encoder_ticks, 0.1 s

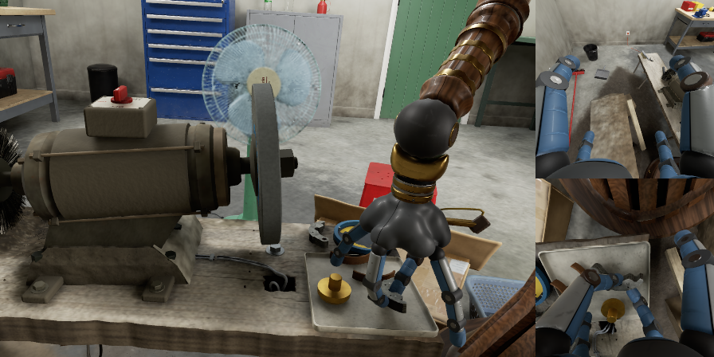R joints -44 -30 18 89 10 -61 11, 260 -259 44, 0 0 -100, 98 22 0, 15, tips 0 -17 178, 117 0 177, 0 18 178, -117 0 176. L joints 80 31 -74 134 57 -75 129, 641 195 726, 66 -56 -50, -13 -74 66, 195, tips 0 110 179, 110 0 179, 0 -110 179, -110 0 179. Torso joints 416. Base. Camera 697 120 460, -43 -82 -38, -90 44 6
1545,1706,2249,3056,2158,1357,2174,15,0,-17,178,117,0,177,0,18,178,-117,0,176,2958,2400,1205,3571,2700,1193,3513,195,0,110,179,110,0,179,0,-110,179,-110,0,179,416,0,0,2048

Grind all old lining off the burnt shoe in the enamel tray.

1524,1677,2256,3129,2167,1312,2163,0,0,-11,175,116,0,177,0,9,174,-115,0,177,2959,2399,1204,3571,2699,1193,3512,195,0,110,179,110,0,179,0,-110,179,-110,0,179,416,0,0,2048
